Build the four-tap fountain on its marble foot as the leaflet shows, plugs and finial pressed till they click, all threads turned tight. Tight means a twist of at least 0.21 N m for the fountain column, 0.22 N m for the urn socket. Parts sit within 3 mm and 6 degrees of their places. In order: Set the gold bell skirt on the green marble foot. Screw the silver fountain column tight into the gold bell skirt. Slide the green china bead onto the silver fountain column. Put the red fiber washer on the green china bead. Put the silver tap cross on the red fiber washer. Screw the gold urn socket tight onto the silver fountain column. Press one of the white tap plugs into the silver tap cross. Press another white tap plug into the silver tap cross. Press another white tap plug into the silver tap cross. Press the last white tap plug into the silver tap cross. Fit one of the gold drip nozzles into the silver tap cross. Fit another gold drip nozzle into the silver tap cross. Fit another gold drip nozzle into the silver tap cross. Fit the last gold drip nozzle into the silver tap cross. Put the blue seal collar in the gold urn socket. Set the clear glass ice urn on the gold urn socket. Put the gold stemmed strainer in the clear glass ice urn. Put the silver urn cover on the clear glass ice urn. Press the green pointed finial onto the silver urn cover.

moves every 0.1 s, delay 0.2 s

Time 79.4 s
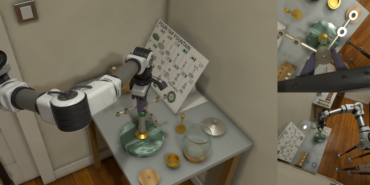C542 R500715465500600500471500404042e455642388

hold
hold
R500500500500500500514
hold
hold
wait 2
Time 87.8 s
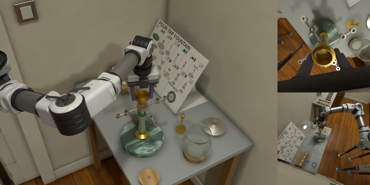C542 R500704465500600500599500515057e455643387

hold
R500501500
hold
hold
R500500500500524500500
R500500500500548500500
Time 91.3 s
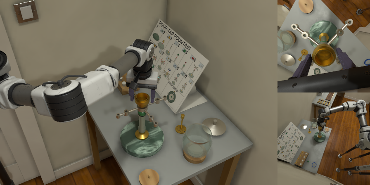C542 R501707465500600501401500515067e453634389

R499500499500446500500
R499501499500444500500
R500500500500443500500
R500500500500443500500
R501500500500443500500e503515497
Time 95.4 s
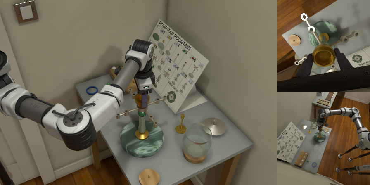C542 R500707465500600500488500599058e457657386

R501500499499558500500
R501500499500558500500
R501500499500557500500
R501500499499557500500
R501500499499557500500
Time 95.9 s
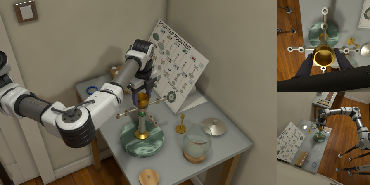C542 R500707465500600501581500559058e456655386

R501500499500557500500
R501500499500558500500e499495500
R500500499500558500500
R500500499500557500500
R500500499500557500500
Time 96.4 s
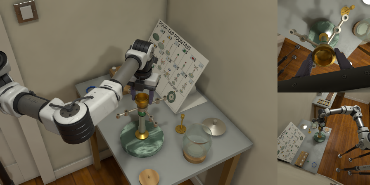C542 R501707465500600500591501459058e456651386

R500500499500557500500
R500500499500557500500
R500500499500557500500
R500500499500557500500
R500500499500556500500
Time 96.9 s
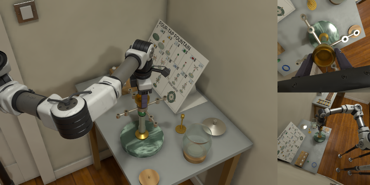C542 R501707465500600501509501400058e455646387

R500500499500556500500e499491502
R501500499500557500500
R501500499500557500500
R501500499500556500500
R501500499500552500500
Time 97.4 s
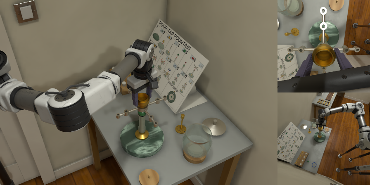C542 R501707465500600500418500443058e454640388

R501500499499533500500
R501500499499513500500
hold
hold
R500500500500500500500
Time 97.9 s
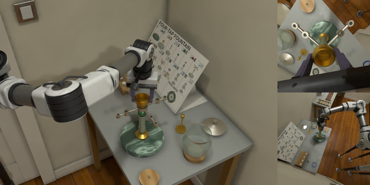C542 R500707465500600500401500512058e453634389

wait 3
R500500500500500500510
R500500500500500500509
hold
hold
R500500500500498500500
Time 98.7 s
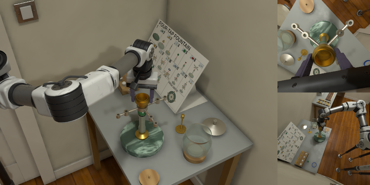C542 R500707465500600500401500513066e453634389

R500500500500480500500
R501500500500458500500
R501500500500446500500
R500500499500443500500
R500500500500443500500
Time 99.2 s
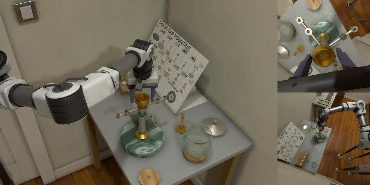C542 R501707465500600500402500482067e453636389

R500500500500444500500
R500500500500444500500e503514498
R500500499500443500500
R500500500500443500500
R500500500500443500500
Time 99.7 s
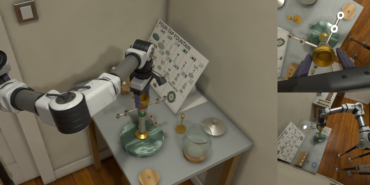C542 R501707465500600500467500406067e455643387

R500500501500443500500
R500500500500444500500
R500501500500444500500
R500501500500443500500
R500500500500443500500
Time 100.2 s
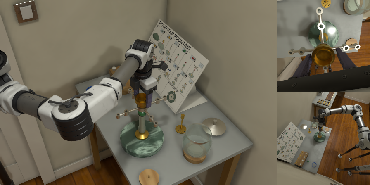C542 R501707465500600500567500425067e455648386

R500500500500443500500e502511500
R500500500500443500500
R500500500499443500500
R500500500500444500500
R499500500500444500500
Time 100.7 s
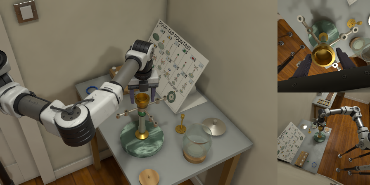C542 R501707465500600500598500522067e456653386

R500500500500443500500
R500500500499443500500
R500500500499443500500
R500500500500443501500e502508502
R500500500500444501500
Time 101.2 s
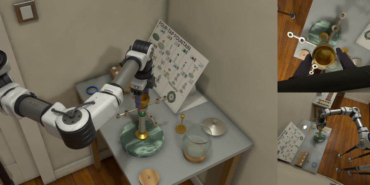C542 R501707465500600500529500596067e457656386

R500500500500445500496
R500500500500462500500
R500500500500485500500
R500500500500497500496
hold
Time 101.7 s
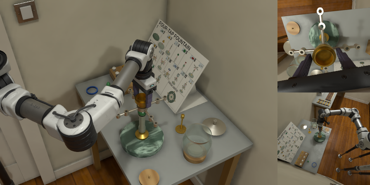C542 R501707465500600500439500579063e457659386

R500500500500501500496
hold
hold
hold
R501500499500500500496
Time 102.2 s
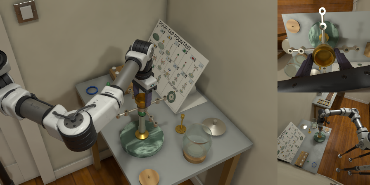C542 R501707465500600500437500578057e457659386

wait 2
R500500499500523500500
R500500499500547500500
R501500499500557500500
R501500499500557500500
R501500499500557500500
R501500499500558500500
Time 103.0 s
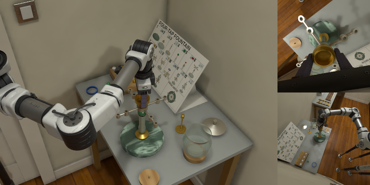C542 R500707465500600500497500600057e457657386

R501500499499558500500e499497499
R501500499499558499500
R501500499499557499500
R501500499500557500500
R501500499500558500500
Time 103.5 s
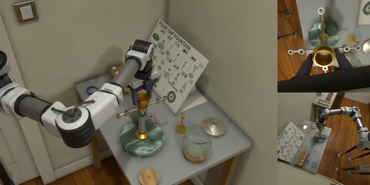C542 R501707465500600500585500552057e456655386

R501500499500558500500
R500500499500558500500
R500500499500557500500
R500500499500557500500
R500500499499558500500
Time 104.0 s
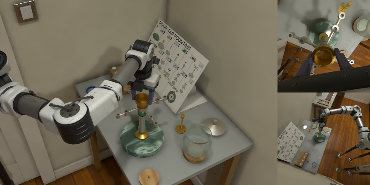C542 R501707465500600501587500451057e456651386

R500500499499557500500e499492501
R500500499500557500500
R500500499500557499500
R500500499500557500500
R500500499500557500500
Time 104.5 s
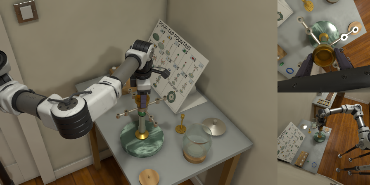C542 R501707465500600501499501400057e455646387

R500500499500557500500
R501500499500556500500
R501500499500556500500
R501500499500557500500e498489503
R501500499499553500500
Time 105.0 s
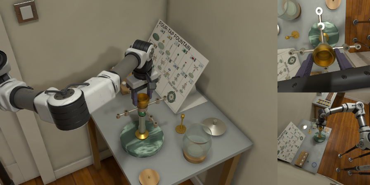C542 R501707465500600501413500451057e454640388

R501500499499533500500
R501500499500512500500
hold
hold
R500500500500500500500
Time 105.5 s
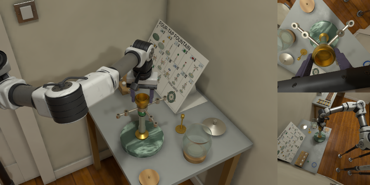C542 R500707465500600500401500511057e453635389

hold
hold
hold
R500500500500500500510
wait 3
R500500500500498500500
R500500500500480500500
R501500499499458500500
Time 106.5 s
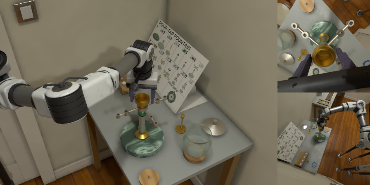C542 R500707465500600500401500512067e453635389

R501500499499447500500
R500500500500444500500
R500500500500443500500
R500500500500443500500
R500500500500443500500e503515498
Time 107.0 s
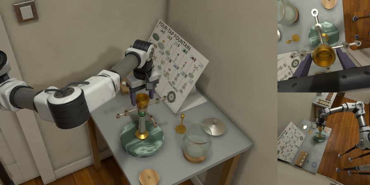C542 R501707465500600500418500443067e454639388

R500500500500443500500
R500500500500443500500
R500501500500443500500
R500500500500443500500
R500500500499443500500
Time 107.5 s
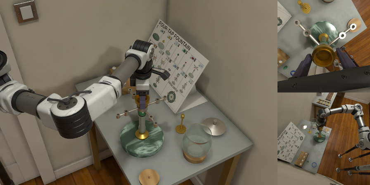C542 R501707465500600500510500401067e455646387

R500500500499443500500
R500500500500443500500
R500500500500443501500
R500500500500443501500
R500500500500443500500
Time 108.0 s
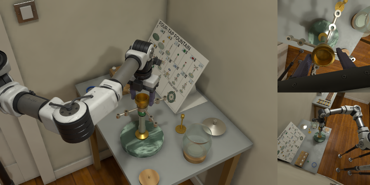C542 R501707465500600500592500461067e456650386

R500501500500444500500e501510499
R500501500500444500500
R500500501500443500500
R499500500500443500500
R499500500500443500500
